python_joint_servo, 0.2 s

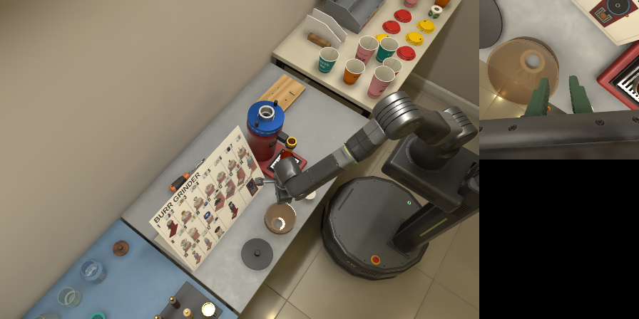R joints -60 60 68 0 52 16, 416 488 145, 0 -1 -100, 69 -72 1, 26. Torso joints 532. Base. Camera 235 1036 1450, 27 -39 -88, -79 -61 3
arm.servo_j([-1.049, 1.043, 1.196, -0.005, 0.904, 0.284])
arm.gripper.move(0.026)
torso.move(0.532)
base.move(0.000, 0.000, 0.000)

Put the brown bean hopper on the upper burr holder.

arm.servo_j([-1.051, 1.077, 1.190, 0.000, 0.870, 0.264])
